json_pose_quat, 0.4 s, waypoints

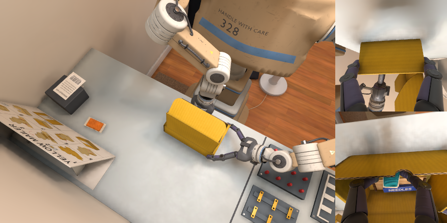R 354 -26 30, 21 -1 -98, 14 99 2, 37, tips 0 -26 146, 0 28 146. L 391 92 52, -6 -80 -60, 100 -8 0, 126, tips 0 77 144, 0 -78 144. Base. Camera 704 33 873, -36 -20 -91, -50 87 1
{"right": {"position": [0.354, -0.026, 0.030], "rotation": [0.104, 0.071, 0.992, 0.003], "gripper": 0.037, "thumb": [0.000, -0.026, 0.146], "index": [0.000, 0.028, 0.146]}, "left": {"position": [0.391, 0.092, 0.052], "rotation": [0.305, 0.655, 0.608, -0.329], "gripper": 0.126, "thumb": [0.000, 0.077, 0.144], "index": [0.000, -0.078, 0.144]}, "base": [0.000, 0.000, 0.000]}

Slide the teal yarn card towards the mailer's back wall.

{"right": {"position": [0.367, -0.028, 0.030], "rotation": [0.106, 0.048, 0.993, -0.001], "gripper": 0.023, "thumb": [0.000, -0.017, 0.144], "index": [0.000, 0.015, 0.143]}, "left": {"position": [0.391, 0.090, 0.052], "rotation": [0.302, 0.656, 0.609, -0.327], "gripper": 0.123, "thumb": [0.000, 0.062, 0.149], "index": [0.000, -0.053, 0.151]}}
